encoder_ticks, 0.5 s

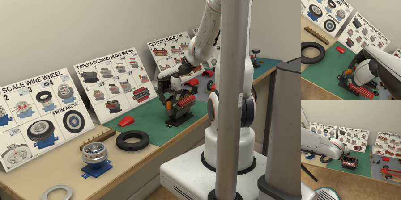R joints 31 -4 137 51 37 -104, 486 -117 116, 4 2 -100, 97 25 5, 9, tips 21 44 176, 24 87 178, 9 63 92, -14 60 83, -31 59 75. Torso joints 527. Base. Camera -469 675 641, 75 -54 -38, -60 -80 -5
2402,2000,3610,2630,2467,868,9,21,44,176,24,87,178,9,63,92,-14,60,83,-31,59,75,527,0,0,2048

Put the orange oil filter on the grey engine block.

2402,2000,3610,2629,2467,869,0,11,59,175,35,73,176,9,63,95,-14,59,87,-31,58,78,527,0,0,2048
